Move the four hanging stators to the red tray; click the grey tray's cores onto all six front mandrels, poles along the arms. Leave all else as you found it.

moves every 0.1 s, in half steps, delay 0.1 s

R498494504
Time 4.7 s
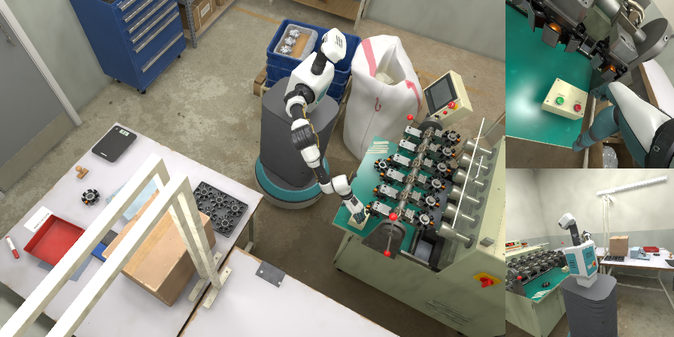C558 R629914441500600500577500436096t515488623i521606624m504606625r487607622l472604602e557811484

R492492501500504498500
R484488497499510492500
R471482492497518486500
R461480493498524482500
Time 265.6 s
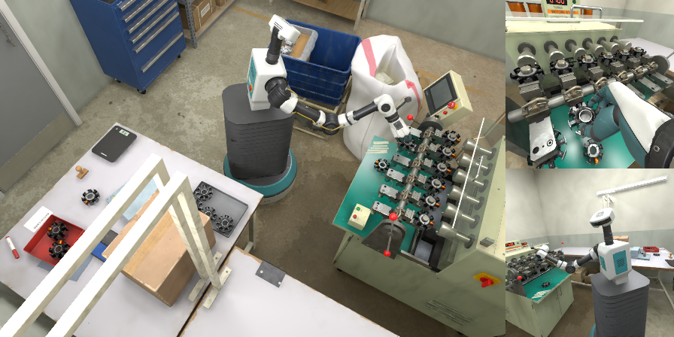C558 R701868526556582509525494403024t515520624i515574625m506543574r490540566l479539559e606882556

hold
hold
hold
R496496502
Rt500497501i500505501m500500504r500500501
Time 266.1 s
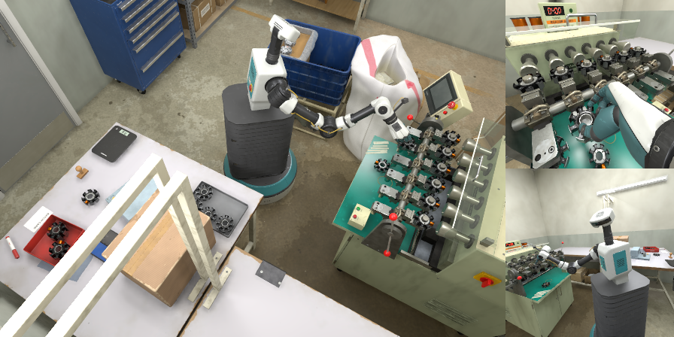C558 R702867525561578509523493403024t515520624i515574625m506543574r490540566l479539559e605883555

Rt500487502i501515502m499505523r499499514l500499504
Rt500477501i503523501m497528544r498511539l500500525
Rt500473499i505526498m497552544r495545553l497523546
Rt500480497i505517497m497552526r498567539l491557540
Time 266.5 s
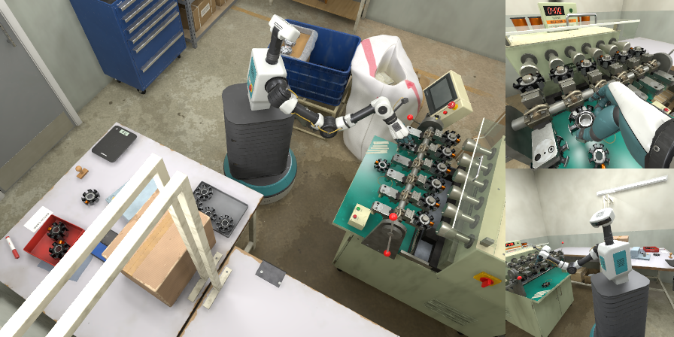C558 R701867525561578509523493403070t515498625i518597627m503568618r488551606l479540587e605883555

Rm501535508r499550516l492563517
Rm501518500r501527500
Rr501509498l500516494
R498498502l501505497
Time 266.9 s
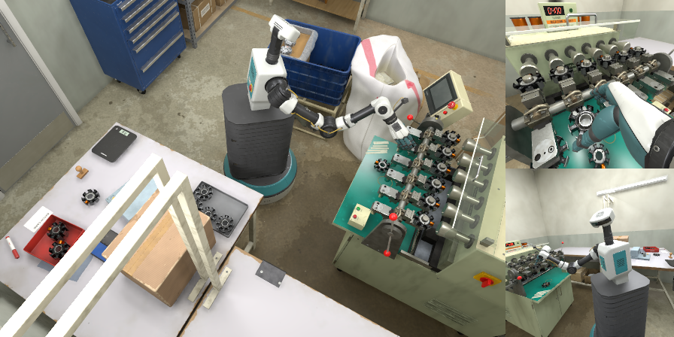C558 R701867525561578509523493403096t515488623i521605624m504605625r487604622l471602604e605883555

R502508502
R506518501500502500500r500501500
R506528501
R504530502
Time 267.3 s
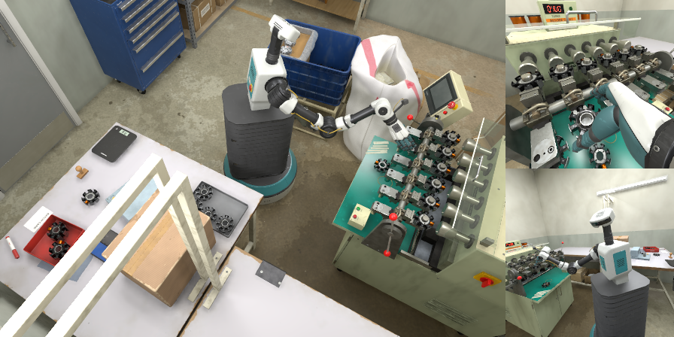C558 R703871525561579509523493403096t515487623i521605624m504606625r488607621l472604602e604884556

R502532502
R500530502
R500528504
R500522502
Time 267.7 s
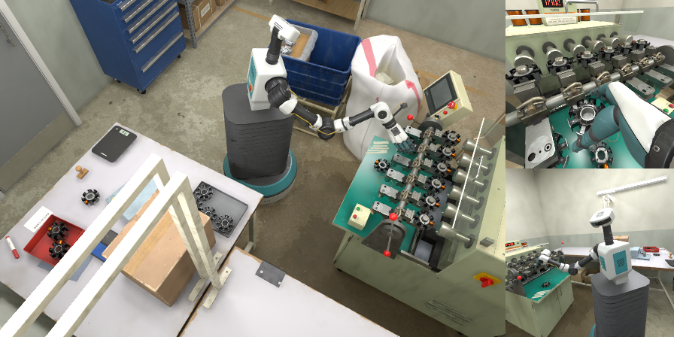C558 R704878525561579509523493403096t515487623i521605624m504606625r488607621l472604602e602888556

R498512502
hold
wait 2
Rt500512501m500488500r500488500l500491505
hold
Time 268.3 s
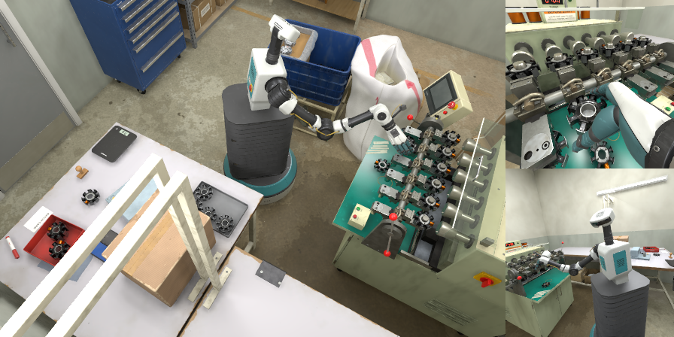C558 R704880525561578509523493403096t515488623i521606624m504606625r488607621l472604602e601889556

Rt500514501m500488500r500488500
Rt500506500m500499500l501497501
Rt501522501i500488503m500494500r500501500l500501500
Rt502544496i499476505m500488500
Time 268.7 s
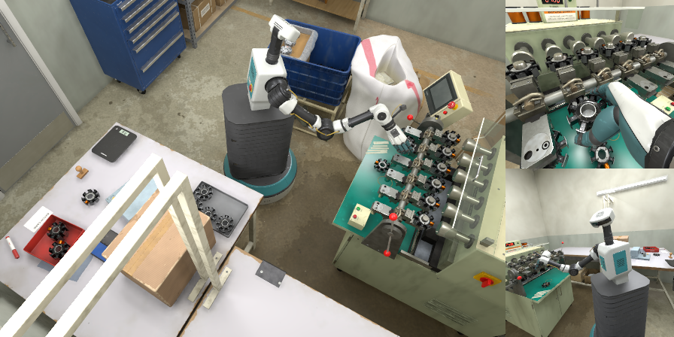C558 R704880525561579509523493403088t515499624i521606624m504597625r488593622l472595607e601889556

Rt504560486i499467504m500481499
Rm501480499
Rt504559484i499467503m501478498r500498500l500498501
Rm501477498
R496490502
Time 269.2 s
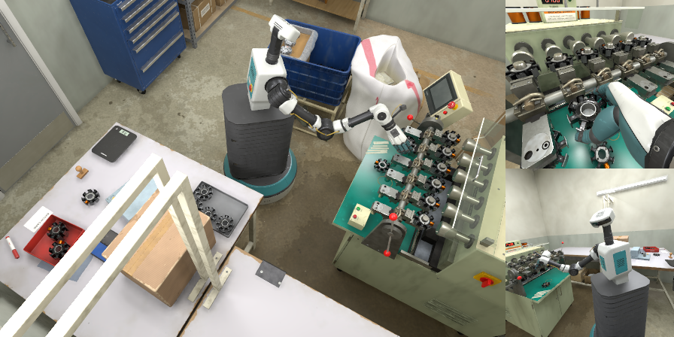C558 R704880525561578509523493403082t516503625i521602625m504597625r488594621l472595607e601888555

R492478503
R475474508
R443476515
R415488521
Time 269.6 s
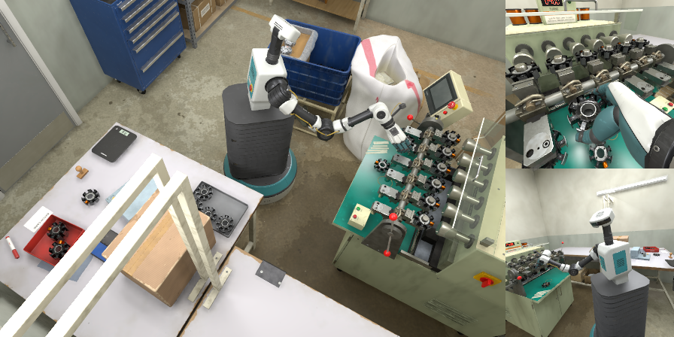C558 R699877526561579509523493403082t515503625i521601625m504597625r488594621l472595607e600890555

R402492524498498500500
R408508526
R429534520
R455564514
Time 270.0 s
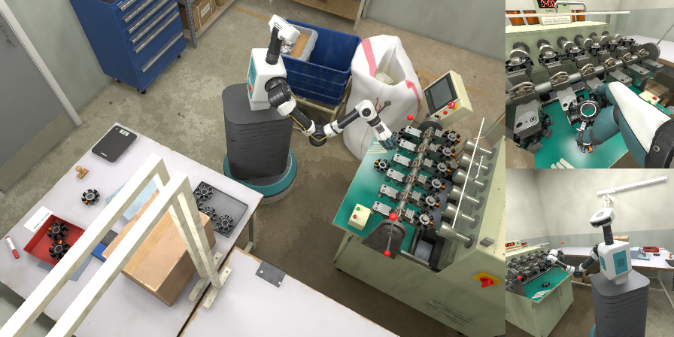C558 R682880530561579508523492403082t515503625i521601625m504597625r488594621l472595607e589901551

R478586506
R492598503
R498602502
R512584499
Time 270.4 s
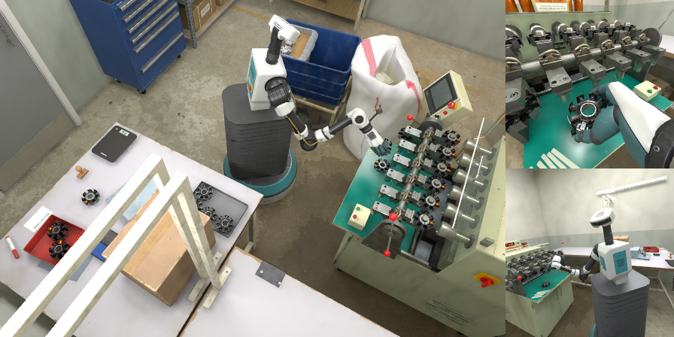C558 R679899531561579509523493403082t515503625i521601625m504597625r488594621l472595607e577909550

R534554495
R547518490
R546500492
R530492494
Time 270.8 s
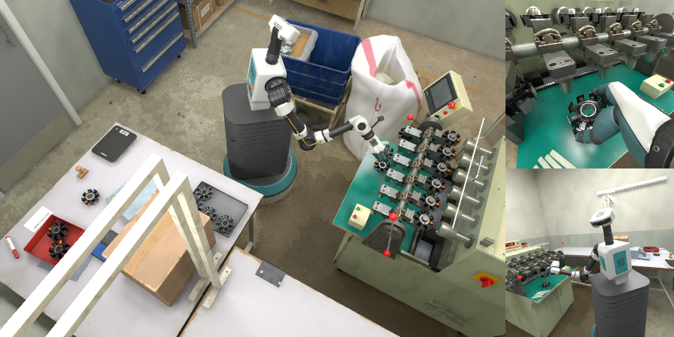C558 R688907529561579509524493403082t514503625i521601625m504597625r488594621l472595607e580908552

hold
R500492500
Ri498470503
hold
